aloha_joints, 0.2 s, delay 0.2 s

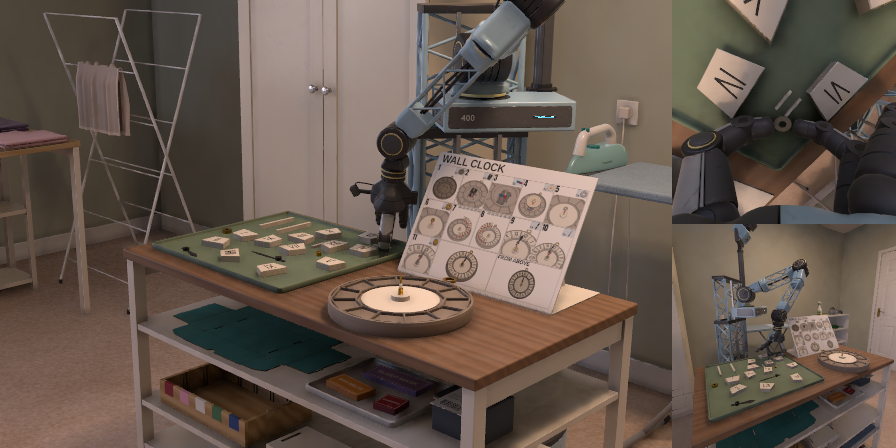R joints -5 65 -48 132 91 36 78, 366 -294 14, -13 -7 -99, -97 23 12, 22, tips 0 -24 158, 30 125 157, 0 21 160, -30 125 157. Torso joints 627. Base. Camera 2711 -592 708, -96 7 -26, 7 100 0
[-0.094, 1.140, -0.836, 2.311, 1.585, 0.626, 1.364, 0.14, 0.000, -0.024, 0.158, 0.030, 0.125, 0.157, 0.000, 0.021, 0.160, -0.030, 0.125, 0.157, 0.627, 0.000, 0.000, 0.000]

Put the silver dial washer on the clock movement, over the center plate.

[-0.093, 1.142, -0.835, 2.310, 1.587, 0.626, 1.362, 0.12, 0.000, -0.020, 0.158, 0.030, 0.125, 0.156, 0.000, 0.018, 0.160, -0.030, 0.125, 0.157, 0.627, 0.000, 0.000, 0.000]
